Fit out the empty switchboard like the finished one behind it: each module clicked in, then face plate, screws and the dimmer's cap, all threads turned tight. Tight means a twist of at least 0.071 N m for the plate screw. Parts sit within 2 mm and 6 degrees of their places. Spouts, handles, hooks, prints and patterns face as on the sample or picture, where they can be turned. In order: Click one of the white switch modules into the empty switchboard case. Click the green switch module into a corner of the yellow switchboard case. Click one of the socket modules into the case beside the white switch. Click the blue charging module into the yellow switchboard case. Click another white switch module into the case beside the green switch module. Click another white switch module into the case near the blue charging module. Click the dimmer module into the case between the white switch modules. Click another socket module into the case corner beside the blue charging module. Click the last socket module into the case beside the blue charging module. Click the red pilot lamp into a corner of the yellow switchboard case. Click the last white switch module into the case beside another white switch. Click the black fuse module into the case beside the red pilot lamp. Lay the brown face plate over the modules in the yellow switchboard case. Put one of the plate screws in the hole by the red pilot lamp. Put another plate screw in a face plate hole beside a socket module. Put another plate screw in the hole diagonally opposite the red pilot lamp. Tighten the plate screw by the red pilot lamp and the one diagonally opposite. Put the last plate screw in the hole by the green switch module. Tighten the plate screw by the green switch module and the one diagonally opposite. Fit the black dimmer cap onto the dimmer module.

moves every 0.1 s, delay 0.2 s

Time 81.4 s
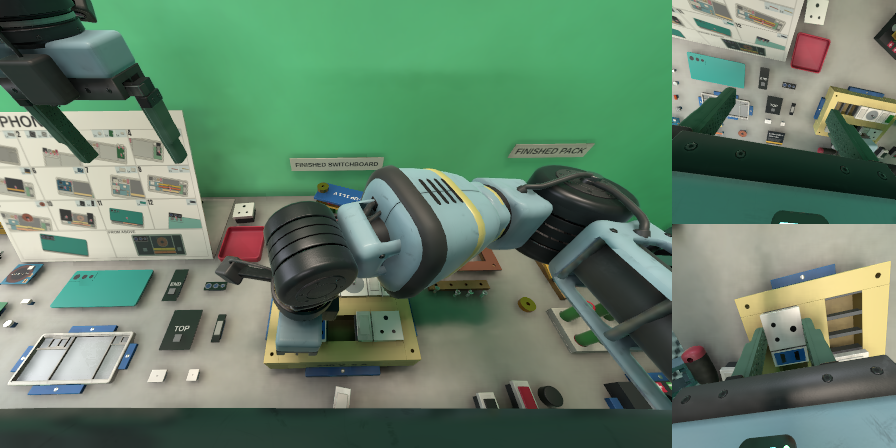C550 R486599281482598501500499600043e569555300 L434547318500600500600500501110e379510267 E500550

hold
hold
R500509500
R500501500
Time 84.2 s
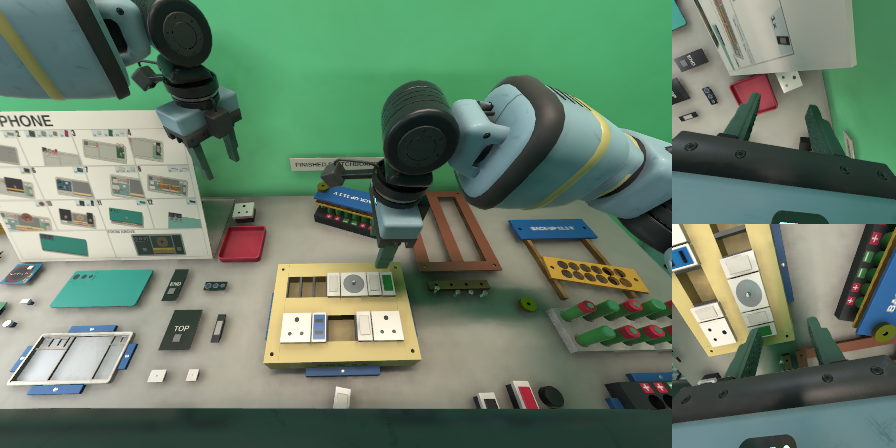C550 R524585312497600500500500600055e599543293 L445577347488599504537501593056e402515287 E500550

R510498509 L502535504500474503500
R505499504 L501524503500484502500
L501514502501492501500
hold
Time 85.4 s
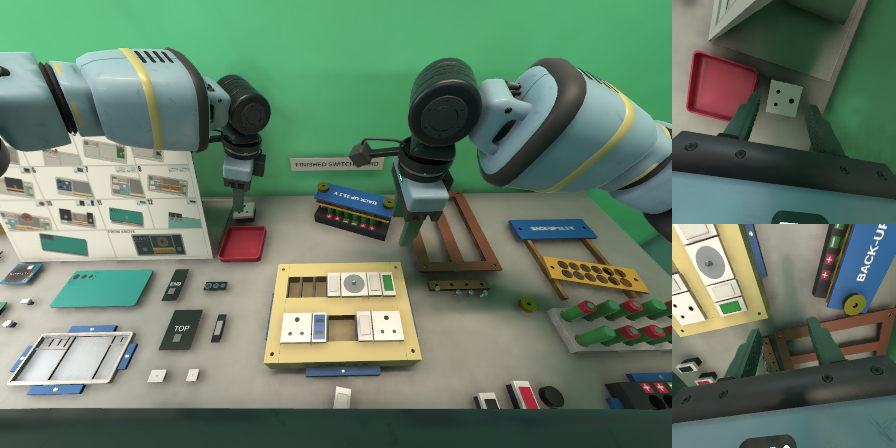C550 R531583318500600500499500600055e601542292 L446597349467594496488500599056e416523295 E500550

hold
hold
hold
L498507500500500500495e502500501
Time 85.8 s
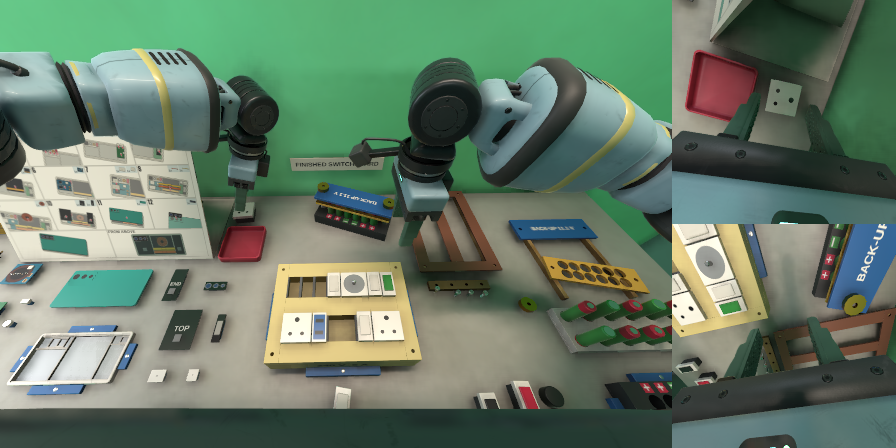C550 R531583318500600500499500600055e601542292 L446597349466594496488500599056e417523295 E500550

L496513500
L496516500
L497516500
L499514500
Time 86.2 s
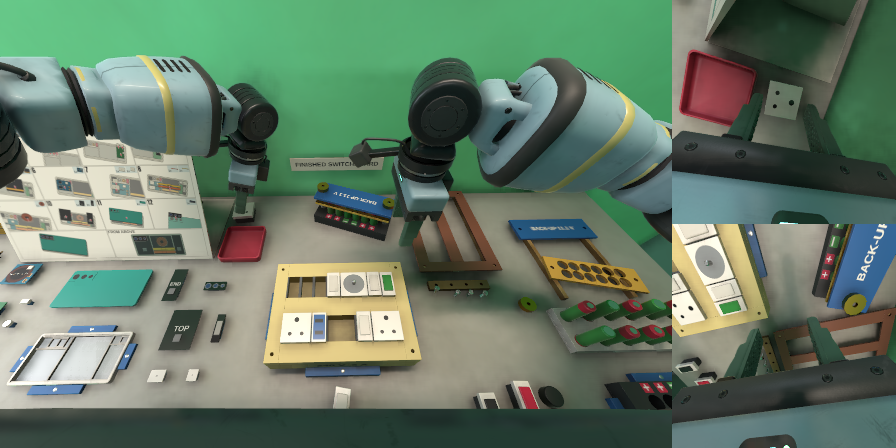C550 R531583318500600500499500600055e601542292 L445601349466594496488500599051e417524296 E500550

L500510500
L501506500
L500502500
hold
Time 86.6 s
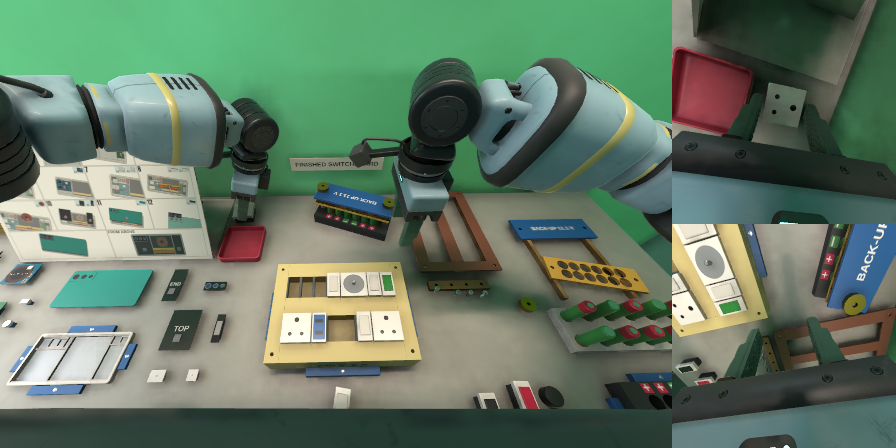C550 R531583318500600500499500600055e601542292 L445606349466594496488500599051e417527296 E500550

hold
L500500500500500500460
L500500500500500500460
L500500500500500500460
L500500500500500500490
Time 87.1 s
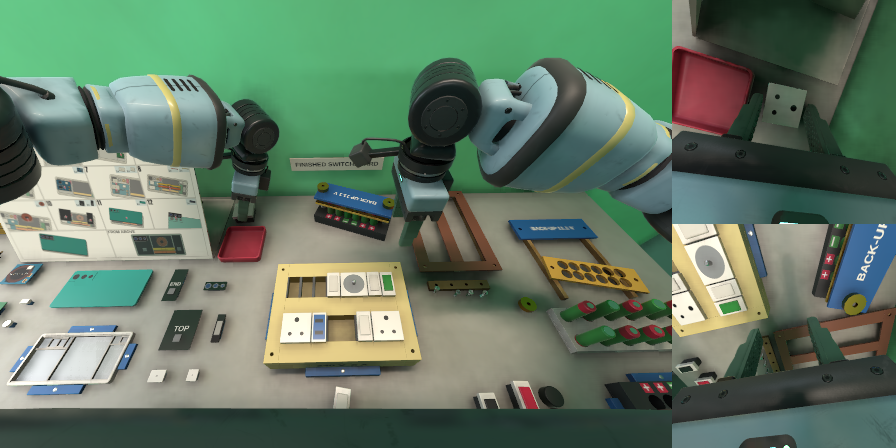C550 R531583318500600500499500600055e601542292 L444606349466594496488500599044e417527296 E500550

R501500500 L500498500500500500490
R508500500 L500491500500500500490
R517500500 L500482500500503500500
R529500500 L501479500500514500500
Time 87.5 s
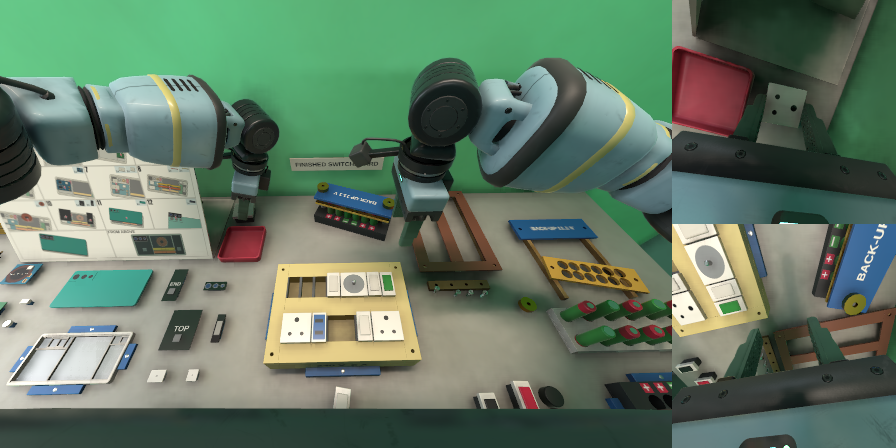C550 R531583318500600500499500600055e602543291 L444605349466594496488500599043e417526296 E500550

R539500500 L502480500500527500500e490482493
R542500500 L505482497500535500500e488481492
R540500500 L508484494500537500500e484484490
R534500500 L511488491500537500500e483488490
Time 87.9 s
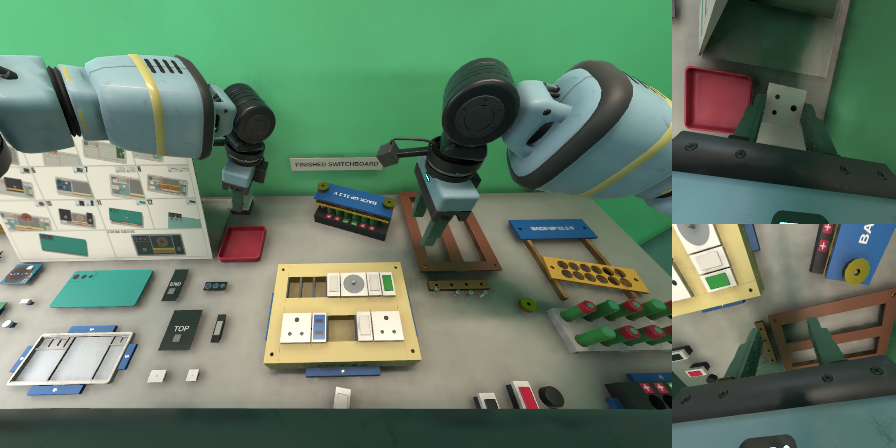C550 R545584318500600500499500600055e614543284 L445596349466594506516500599043e413519293 E500550

R526500500 L513492489499537500500e483491490
R518500500 L514495488499538500500e483492490
R511500500 L515497487500538499500
L516497487500538499500
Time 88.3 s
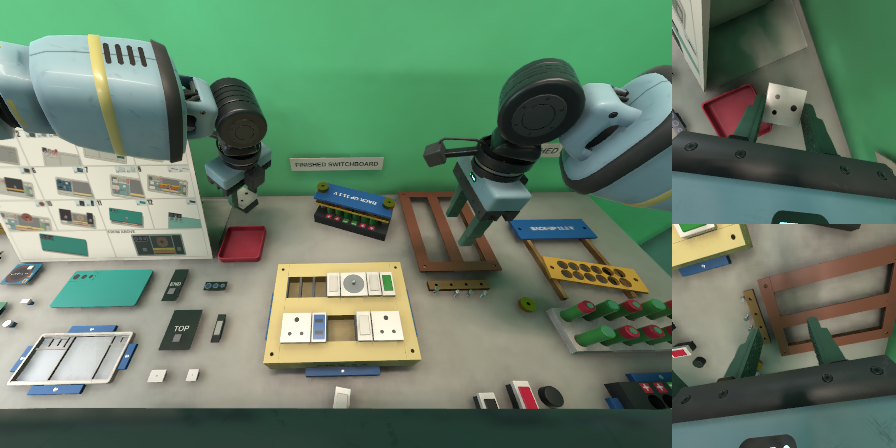C550 R558583318500600500499500600055e622543277 L450592345474594523567500574043e405515289 E500550

R501500500 L515499486499538500500
L515499486499538500500e486500492
L516499485500538500500e486498491
L516499485500538500500
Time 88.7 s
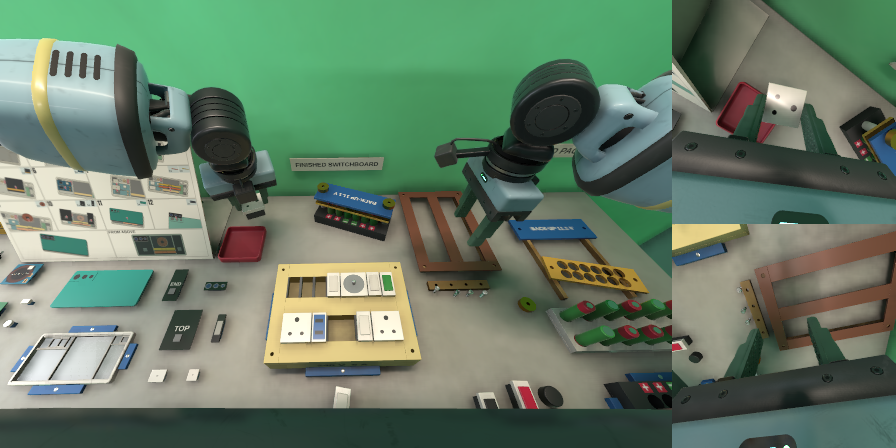C550 R560584318500600500499500600055e623543276 L457591340491594533597500526043e398515285 E500550

L516499484500538500500
L516499484499538499500
L516499483499538499500e490506495
L515499483500538500500e493503496
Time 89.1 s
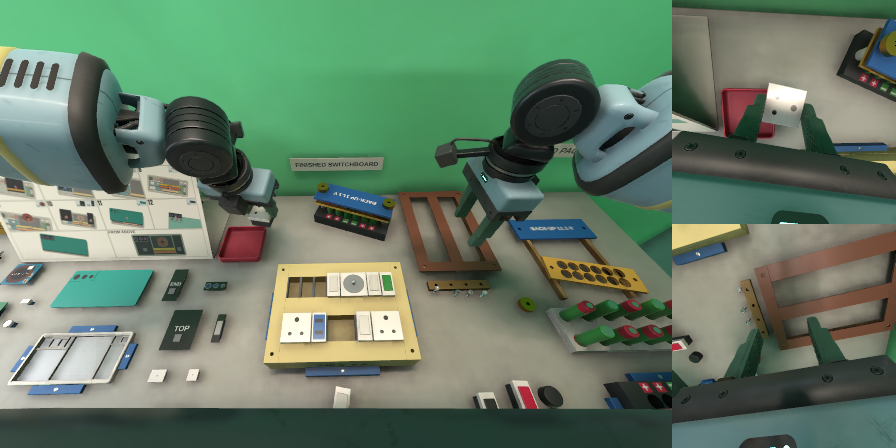C550 R560584318500600500499500600055e623543276 L464590333510594533595500469043e392517282 E500550

L515499483500538500500
L515499482500539500500
L515499482500539500500
L514498482500539500500e500508503
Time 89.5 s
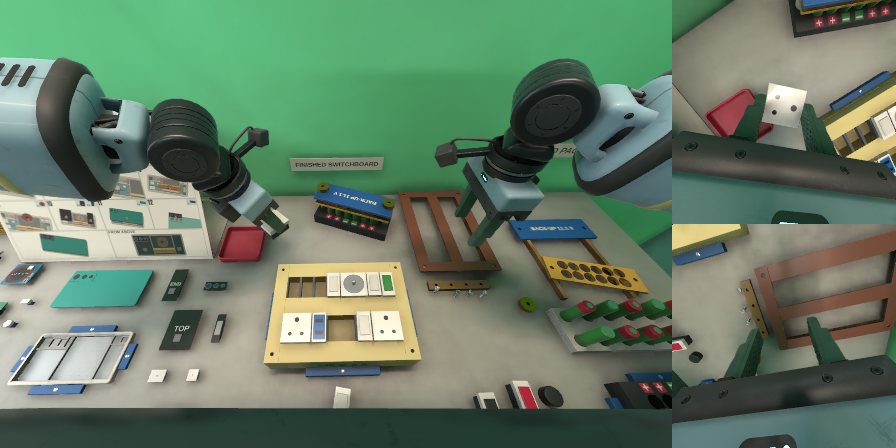C550 R560584318500600500499500600055e623543276 L471590325526594521563500423043e389520281 E500550

L514499482500538500500e503508505
L513499481500538500500e506509507
L513499481500539500500e510508509
L512499482500539500500e512507510
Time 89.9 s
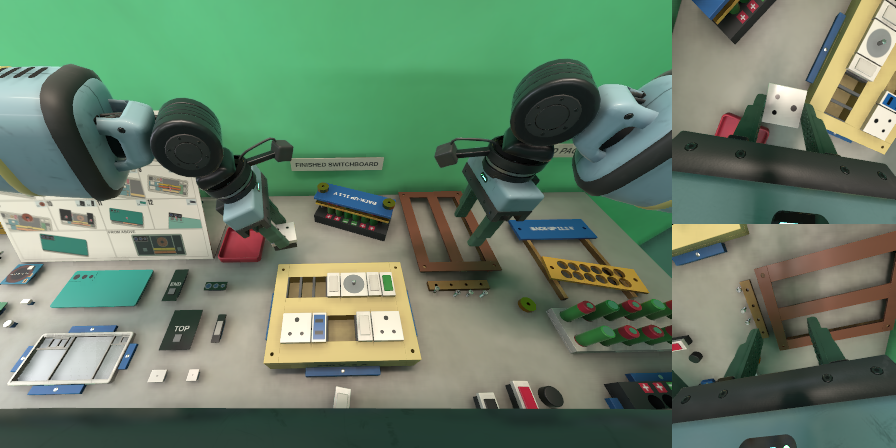C550 R560584318500600500499500600055e623543276 L477589317534594504511500401043e391524283 E500550

L512499482500538500500e515506511
L511499482500538499500e516506511
L511499481500539500500e519506512
L511498482500539500500e523505513
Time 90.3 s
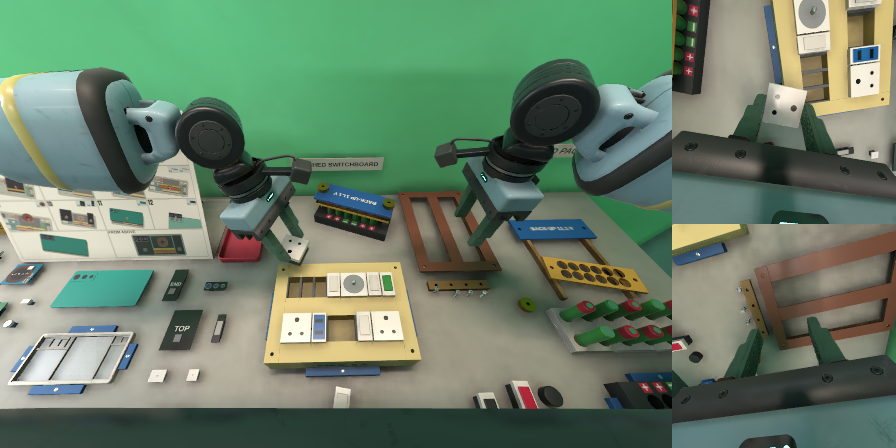C550 R560584318500600500499500600055e623543276 L482589309530594485455500411043e397526288 E500550

L510499483500538500500e523504512
L510499484500538500500e524503512
L509499483500538500500e526502511
L509499484500538500500e527500509
